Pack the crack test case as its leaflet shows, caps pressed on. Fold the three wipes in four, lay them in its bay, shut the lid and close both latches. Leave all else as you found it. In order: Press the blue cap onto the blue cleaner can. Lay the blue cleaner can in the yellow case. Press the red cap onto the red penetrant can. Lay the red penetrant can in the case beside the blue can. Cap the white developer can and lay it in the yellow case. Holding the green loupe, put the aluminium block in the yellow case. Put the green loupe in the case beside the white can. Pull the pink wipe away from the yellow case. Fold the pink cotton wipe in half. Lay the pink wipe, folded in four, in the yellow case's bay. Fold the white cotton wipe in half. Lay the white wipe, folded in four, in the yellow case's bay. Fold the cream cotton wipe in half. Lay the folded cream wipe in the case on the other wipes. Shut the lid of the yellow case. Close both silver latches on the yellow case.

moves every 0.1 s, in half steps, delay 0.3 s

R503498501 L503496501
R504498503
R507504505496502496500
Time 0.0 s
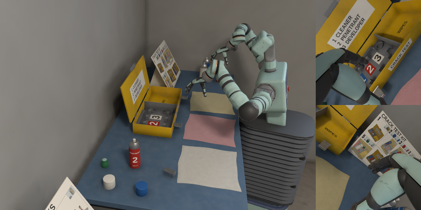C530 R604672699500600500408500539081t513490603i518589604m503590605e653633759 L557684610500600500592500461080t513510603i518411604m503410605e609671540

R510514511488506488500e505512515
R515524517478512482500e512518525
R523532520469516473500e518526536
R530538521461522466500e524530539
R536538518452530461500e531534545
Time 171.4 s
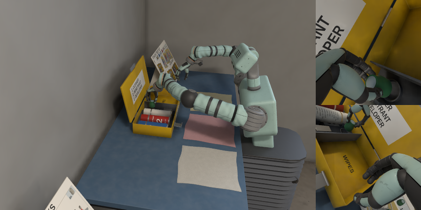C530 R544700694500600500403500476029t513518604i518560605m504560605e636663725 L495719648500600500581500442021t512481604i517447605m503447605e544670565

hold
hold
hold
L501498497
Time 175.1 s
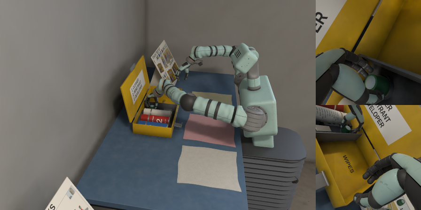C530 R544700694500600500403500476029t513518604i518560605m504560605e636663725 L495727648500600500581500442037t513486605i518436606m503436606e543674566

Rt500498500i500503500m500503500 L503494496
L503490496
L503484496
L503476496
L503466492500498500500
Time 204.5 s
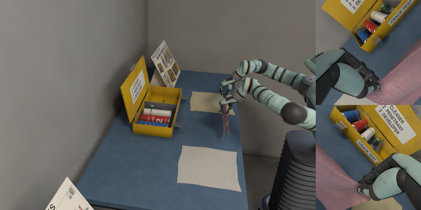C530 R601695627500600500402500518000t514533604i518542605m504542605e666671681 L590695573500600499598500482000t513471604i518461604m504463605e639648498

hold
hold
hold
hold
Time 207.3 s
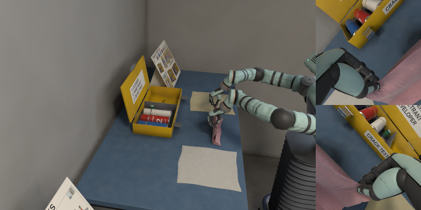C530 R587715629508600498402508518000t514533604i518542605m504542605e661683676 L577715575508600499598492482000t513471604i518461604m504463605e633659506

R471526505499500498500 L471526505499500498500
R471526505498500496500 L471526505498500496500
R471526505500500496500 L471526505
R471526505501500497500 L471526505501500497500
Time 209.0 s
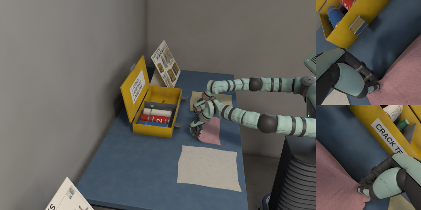C530 R568733632517598497403517518000t514533604i518542605m504542605e653690657 L558733579517598497597483482000t513471604i518461604m504463605e628677525

hold
hold
hold
Rt503527486i498483491m500492496 Lt503472487i497516491m501507495
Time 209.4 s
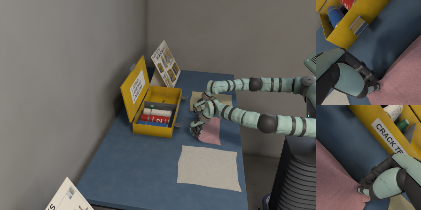C530 R568733632517599497403517518000t514533604i518542605m504542605e654690657 L558733579517598497597483482000t513471604i518461604m504463605e628677525

Rt500511495i499499498m499504499 Lt501488495i499501498m500493499
Rt499490500i500515500m499517501 Lt500507500i500484502m500478502
Rt499483500i500520500m498521501 Lt499515501i500478501m500478501
Rt499478500i500520499m499519500 Lt500519501i499478500m501483500
Rt500487501i500512500m500509500 Lt500513501i500486499m500489499
Rt500495500i500504500 Lt500505500i500494500
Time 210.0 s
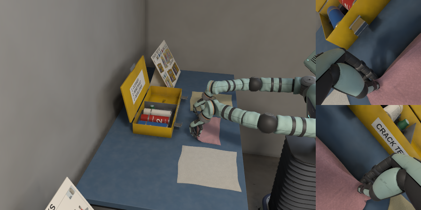C530 R568733632517599497403517518005t513532603i518549605m504550605e654690657 L558733579517598497597483482005t513470603i518454605m503451606e628677525

Li500499500m500497500
Lt500499500
hold
R503496501 L502494499
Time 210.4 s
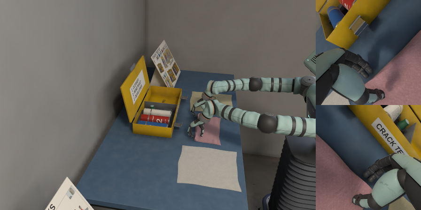C530 R568733632517599497403517518037t513515604i518564605m504564605e654690657 L558733579517598497597483482037t513486605i518436605m503436605e628677525

R498494501 L500492500
R496490502 L496492502
R496490500 L496492500
R498492501 L498492501
hold
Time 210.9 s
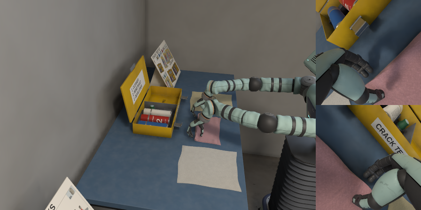C530 R568733633517598497403517518036t513515604i518564605m504564605e653689656 L558732579517598497597483482036t513485605i518436605m504436605e628677526

R504496500
hold
hold
R506492499 L505492497
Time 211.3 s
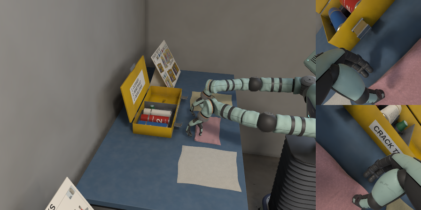C530 R567732633517598497403517518036t513515604i518564605m504564605e653689655 L556732579517598497597483482036t513485605i518436605m504436605e628677527

R508488498499500503500 L508486498499502503500
R512478496500498504500 L514478497501502506500
R516472496501496506500 L521472496502502508500
R522464496500494509500 L530464494502506508500
R528460493500492509500 L542460495502510508500e506466454
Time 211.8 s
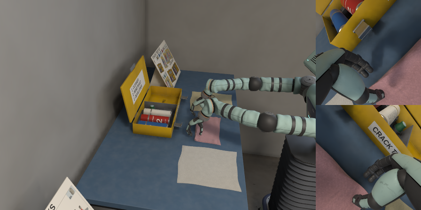C530 R567730633515599497403516517036t513515604i518564605m504564605e653689657 L557729579515599497597485482036t513485605i518436605m504436605e628675524

R533464490500486509500 L555464493502516508500
R537470488499480507500 L566470489503520505500
R539474485499476507500 L575476490502524504500
R543478483500472504500 L582480490502526504500
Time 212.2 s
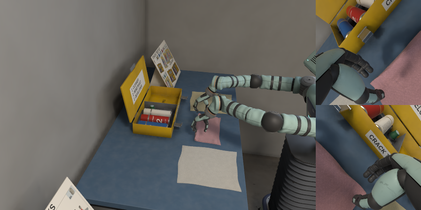C530 R572723631508600499401508510036t513515604i518564605m504564605e656688666 L566722578507600498596492474036t513485605i518436605m504436605e630667513

R545482482500470504500 L587484490502528504500
R545484482498468505500 L587486490503530501500
R545486482499468503500 L582486490503530501500
R542488481499468503500 L580488494501530502500
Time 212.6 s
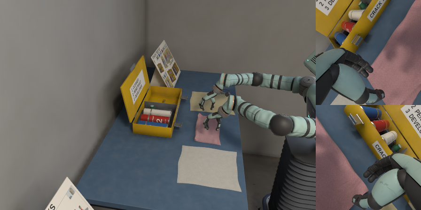C530 R581718628503600500401503490036t513515604i518564605m504564605e661689674 L583718576502600498590497456036t513485605i518436605m504436605e633663498

R541490480499468503500 L577492498500532500500e516492470
R541494480498468501500 L570494501500532500500
R539496480498468501500 L562496507500532500500
R539500479500468500500 L554498514502534499500
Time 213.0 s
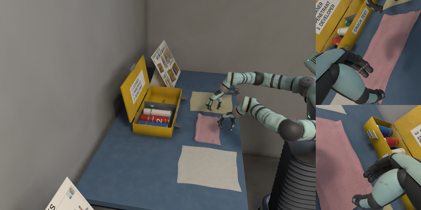C530 R590716623500600500406500466036t513515604i518564605m504564605e665690680 L600717574500600499577500437036t513485605i518436605m504436605e638661488

R536500478499468498500 L548500516501534497500
R536502478499468498500 L546502517499532498500
R536502478500468500500 L546502517500534500500
R536500478500468500500 L545502518500534500500
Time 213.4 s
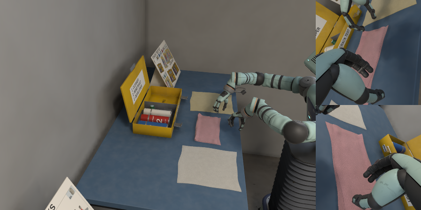C530 R598716619500600500417500444036t513515604i518564605m504564605e667693682 L612717576500600500559500419036t513485605i518436605m504436605e639662485

R531500478499468498500 L541502520499532498500
R526500476499468498500 L537500520501532497500
R521500474500468500500 L531500522502534499500
R516500474500468500500 L525500523500534500500
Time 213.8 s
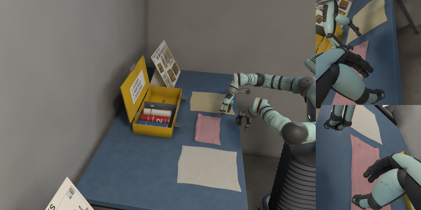C530 R605717614500600500433500426036t513515604i518564605m504564605e668695683 L621718581499600499537500407036t513485605i518436605m504436605e638664486

R508498476500468500500 L519500524500532500500
R503496474500468500500 L515498526500532500500
R500496473500470500500 L511498526500532500500
R500498473500470500500 L508498525500532500500
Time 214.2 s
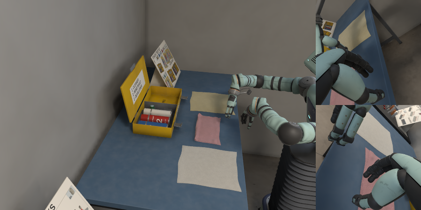C530 R608718608500600500453500412036t513515604i518564605m504564605e666696679 L627718586499600500512500401036t513485605i518436605m504436605e636667490

R500498478500474500500 L509498522499528498500
R500496482500480500500 L507496519500522500500
R501496488500486500500 L504498512500514500500
R501496493498492501500 L504498507502508499500
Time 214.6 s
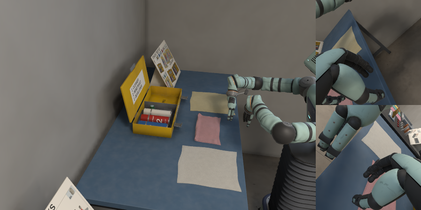C530 R608718603500600500474500403036t513515604i518564605m504564605e662697673 L628718591500600499489499401036t513485605i518436605m504436605e633670496

hold
hold
hold
hold
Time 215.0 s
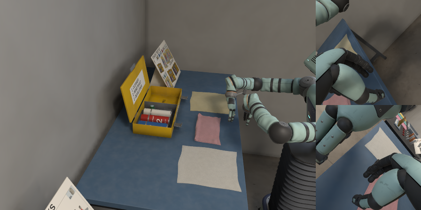C530 R607718601500600499481499402036t513515604i518564605m504564605e660697671 L629718593500600500481500402036t513485605i518436605m504436605e632672499

hold
L502498499
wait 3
B507500500
B519501501
B531502501
R489504501 L489504501 B541502501
B547502502
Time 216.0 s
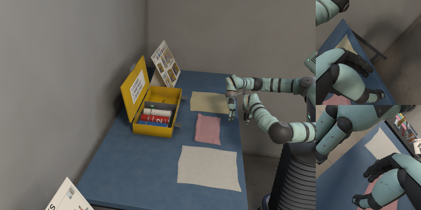C530 R606717601499600499481499402036t513515604i518564605m504564605e656697671 L628718593499600500481500402036t513485605i518436605m504436605e628672499

B550503502
B549503501
B544502501
B536501502
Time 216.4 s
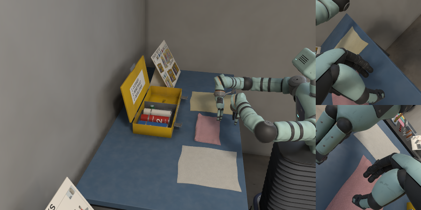C530 R586718603500600499482499402036t513515604i518564605m504564605e636697673 L607719596501600500482500402036t513485605i518436605m504436605e609672501

B525501501
B512501500
hold
hold
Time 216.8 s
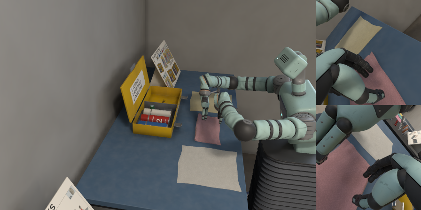C530 R568718605500600499482499402036t513515604i518564605m504564605e620696676 L589719597500600500482500402036t513485605i518436605m504436605e593672503

hold
hold
hold
hold
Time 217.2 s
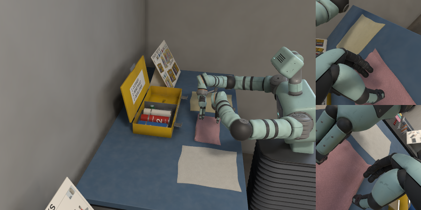C530 R568717605499600499482499402036t513515604i518564605m504564605e619696676 L589718597500600500482500402036t513485605i518436605m504436605e593672503

hold
hold
hold
R500506500 L501506502
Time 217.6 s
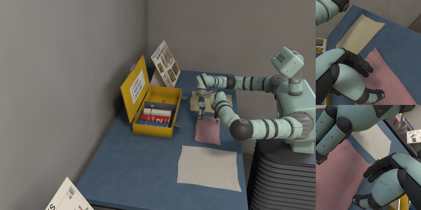C530 R567718605500600499482499402036t513515604i518564605m504564605e619697676 L588718598500600500482500402036t513485605i518436605m504436605e592672503

R500516500500502500500 L500514504500502500500
R502528499500504500500 L500526509500504500500
R502538499500504500500 L501538511500504500500
R500542500 L500542509
